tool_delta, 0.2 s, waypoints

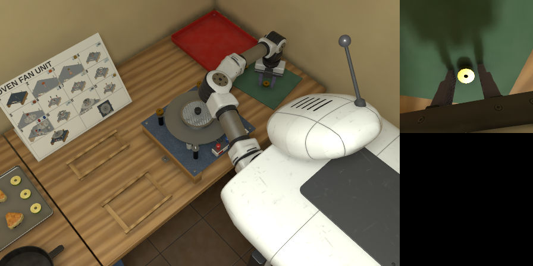R 274 1288 1124, 0 100 0, 97 0 -26, 38. Base. Camera 1311, 0 83 56, 100 0 0

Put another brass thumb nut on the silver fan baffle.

R500500499500500500462 B500500500
